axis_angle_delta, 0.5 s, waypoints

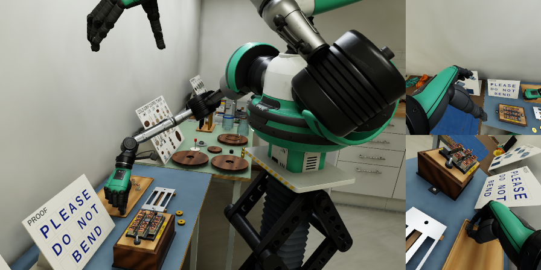R 441 -276 29, -1 1 -100, 47 88 0, 3, tips 15 33 124, 16 58 125, 6 44 72, -10 40 64, -21 39 58. L 453 83 596, 0 -35 -94, -100 0 0, 96, tips 15 12 123, 21 -106 124, 4 -106 125, -13 -107 122, -28 -104 102. Base. Camera 524 677 611, -34 -89 -31, -94 34 6

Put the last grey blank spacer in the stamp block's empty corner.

right position: -0.2 0.6 4.0; rotation: -0.17 -0.05 0.98 5.5; gripper: 0.1; thumb: 0.2 1.2 -0.3; index: 0.1 -0.9 -0.3; middle: 0.0 0.0 -0.5; ring: 0.0 0.0 -0.4; little: 0.1 0.1 -0.4
left position: 0.0 0.0 0.0
base: 0.0 0.0 0.0
